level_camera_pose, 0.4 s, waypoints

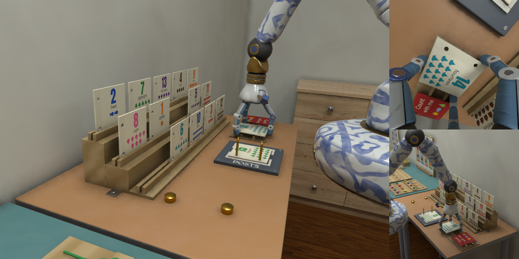R 197 275 872, -1 100 0, -92 -1 38, 112, tips 0 -64 148, 56 30 147, -56 30 147. Base. Camera 301, 1 31 95, 100 -5 0
R549569468499600500408499538112t500500500i500500500m500500500 B500500500

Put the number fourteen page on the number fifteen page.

R544556446500600501407500538097t500502500i492498501m508497501
